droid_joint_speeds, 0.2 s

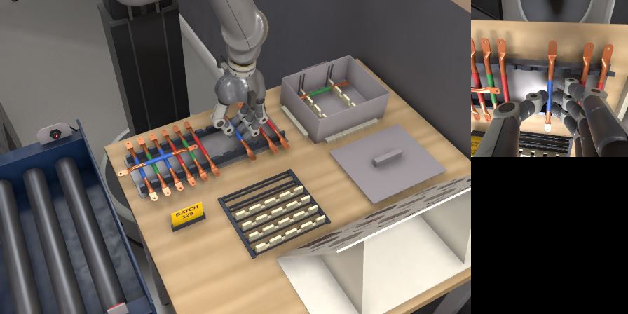R joints 19 44 29 122 -64 35 -43, 496 29 885, 0 -9 -100, 2 100 -9, 4, tips 0 -14 175, 30 13 178, 0 13 178, -30 13 178. Torso joints 863. Base. Camera 1222 -352 1714, -58 30 -75, 47 88 -1

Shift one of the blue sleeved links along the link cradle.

[-0.04, 0.06, -0.06, -0.02, -0.05, -0.05, 0.07, 1.00, 0.000, 0.000, 0.000, 0.000, 0.000, 0.000, 0.000, 0.000, 0.000, 0.000, 0.000, 0.000, 0.000, 0.000, 0.000, 0.00]
